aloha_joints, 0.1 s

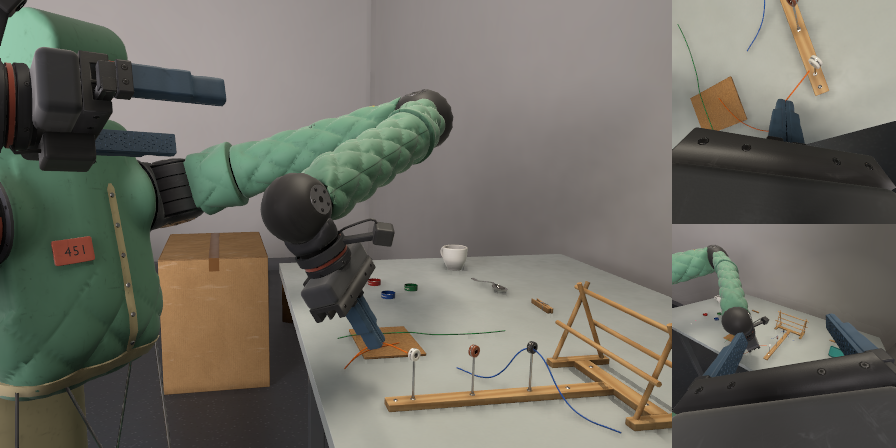R joints 51 74 -24 127 125 -36 135, 628 -263 1160, 43 90 -7, 85 -37 37, 110. L joints 109 27 -105 120 -99 98 93, 663 38 875, 34 36 -87, 11 -93 -35, 0. Torso joints 466. Camera 1007 -643 1155, -50 85 -16, 86 51 0
[1.905, 0.464, -1.832, 2.097, -1.725, 1.718, 1.629, 0.00, 0.887, 1.284, -0.416, 2.221, 2.185, -0.620, 2.357, 1.00, 0.466]

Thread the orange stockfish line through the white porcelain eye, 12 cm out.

[1.904, 0.461, -1.833, 2.091, -1.727, 1.717, 1.626, 0.00, 0.888, 1.284, -0.416, 2.221, 2.185, -0.621, 2.357, 1.00, 0.466]
